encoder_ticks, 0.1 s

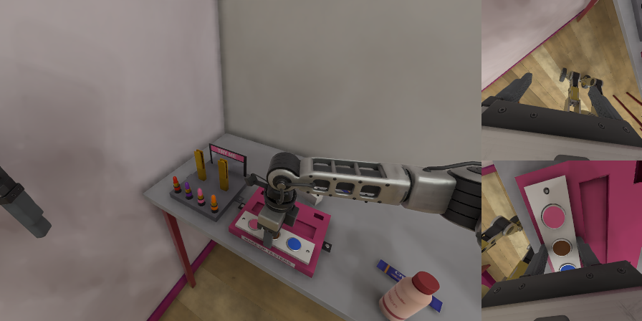R joints 69 37 -86 104 -108 85 15, 411 -129 35, 0 0 -100, 79 -62 0, 54. L joints 120 78 -100 126 -74 102 -126, 318 310 253, 0 0 -100, 8 -100 0, 110. Torso joints 406. Base. Camera 123 -10 494, 80 -10 -60, -12 -99 0
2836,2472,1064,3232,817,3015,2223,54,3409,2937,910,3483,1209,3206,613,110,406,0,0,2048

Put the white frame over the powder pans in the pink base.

2829,2473,1058,3231,809,3005,2223,44,3411,2933,912,3478,1211,3208,613,110,405,0,0,2048
